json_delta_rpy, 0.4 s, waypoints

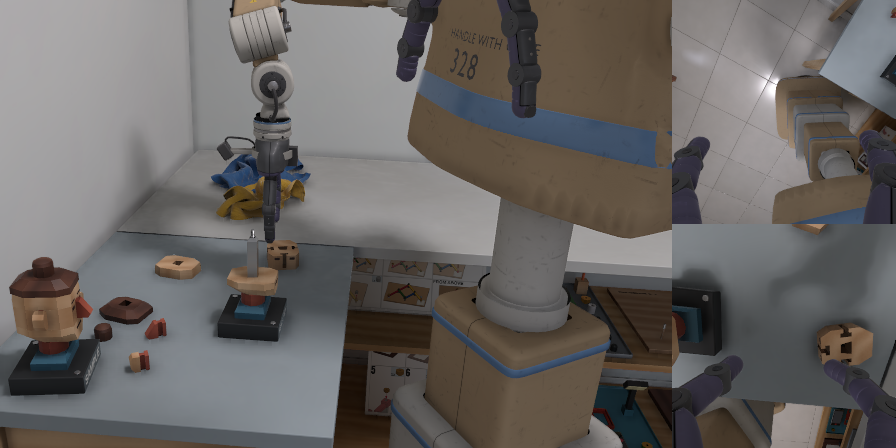R 242 -343 891, 0 1 -100, -46 -89 -1, 70, tips 0 -44 146, 0 43 146. L 298 178 1218, 0 0 -100, 0 -100 0, 126, tips 0 75 146, 0 -74 147. Base. Camera 623 589 1299, -44 -82 -37, -89 46 4

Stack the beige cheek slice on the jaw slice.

{"right": {"position": {"x": -39.6, "y": -57.4, "z": -10.4}, "rotation": {"roll": -0.4, "pitch": 0.0, "yaw": -44.5}, "thumb": {"thumb_x": 0.0, "thumb_y": 0.4, "thumb_z": 0.0}}, "left": {"position": {"x": -0.2, "y": -0.4, "z": 0.4}, "rotation": {"roll": 0.0, "pitch": -0.1, "yaw": 0.0}}}
